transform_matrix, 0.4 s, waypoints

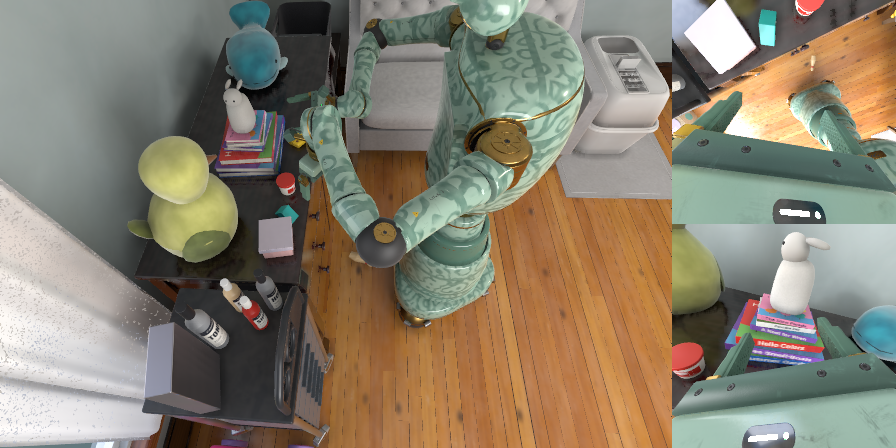R 572 -116 1034, 98 -2 -21, 8 -89 45, 89. L 447 173 1072, 10 -8 -99, -59 -80 0, 110. Camera 318 780 1833, 9 -53 -84, -100 -7 -6
right matrix: 0.199 0.081 0.977 0.572 0.455 -0.890 -0.019 -0.116 0.868 0.448 -0.214 1.034; gripper: 0.089
left matrix: 0.797 -0.595 0.101 0.447 -0.590 -0.804 -0.076 0.173 0.126 0.001 -0.992 1.072; gripper: 0.110

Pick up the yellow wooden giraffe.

right matrix: 0.145 0.075 0.987 0.518 0.700 -0.713 -0.048 -0.111 0.699 0.698 -0.155 1.003; gripper: 0.077
left matrix: 0.601 -0.792 0.109 0.417 -0.781 -0.611 -0.129 0.219 0.169 -0.008 -0.986 0.987
